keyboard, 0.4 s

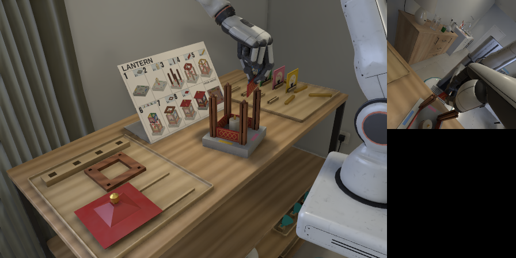R 175 343 933, 4 100 -7, 87 -7 -48, 0, tips 21 56 177, 34 75 178, 9 76 178, -14 61 79, -31 60 72. Base. Camera 585, -3 49 87, 100 6 0

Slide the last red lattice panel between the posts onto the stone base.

> f2 w1 e1
